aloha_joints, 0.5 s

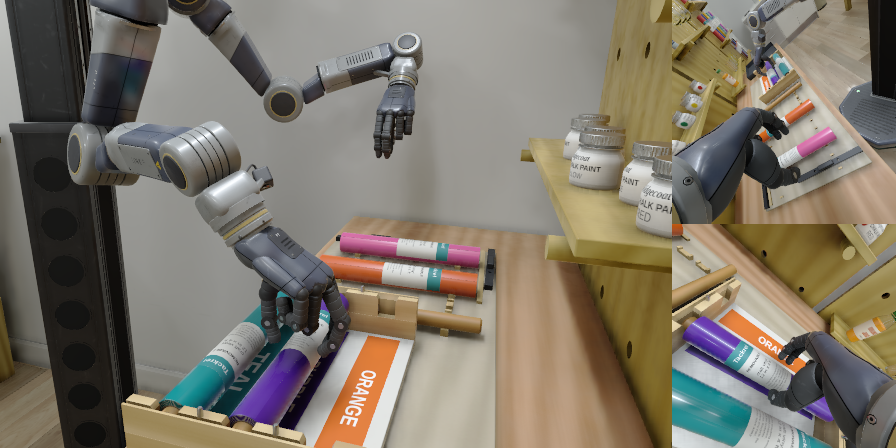R joints 21 -16 36 106 28 -62 -35, 276 -444 89, -1 -1 -100, 91 -42 -1, 50, tips 15 14 125, 24 79 126, 7 79 125, -10 40 64, -22 40 58. L joints 7 47 -17 62 54 -113 -90, 497 85 229, -2 -3 -100, 41 91 -4, 54, tips 15 -12 124, 24 -81 125, 6 -81 125, -10 -41 66, -21 -39 59. Torso joints 665. Base. Camera 241 -980 395, 13 95 -29, 99 -13 2
[0.115, 0.814, -0.302, 1.089, 0.948, -1.968, -1.577, 0.57, 0.015, -0.012, 0.124, 0.024, -0.081, 0.125, 0.006, -0.081, 0.125, -0.010, -0.041, 0.066, -0.021, -0.039, 0.059, 0.363, -0.273, 0.625, 1.852, 0.497, -1.075, -0.612, 0.52, 0.015, 0.014, 0.125, 0.024, 0.079, 0.126, 0.007, 0.079, 0.125, -0.010, 0.040, 0.064, -0.022, 0.040, 0.058, 0.665, 0.000, 0.000, 0.000]

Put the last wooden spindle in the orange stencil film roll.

[0.115, 0.814, -0.302, 1.088, 0.948, -1.968, -1.577, 0.57, 0.015, -0.012, 0.124, 0.024, -0.082, 0.125, 0.006, -0.081, 0.125, -0.010, -0.041, 0.066, -0.021, -0.039, 0.060, 0.337, -0.163, 0.736, 1.948, 0.562, -1.369, -0.824, 0.51, 0.015, 0.014, 0.125, 0.024, 0.080, 0.126, 0.007, 0.079, 0.125, -0.010, 0.040, 0.066, -0.021, 0.039, 0.060, 0.665, 0.000, 0.000, 0.000]
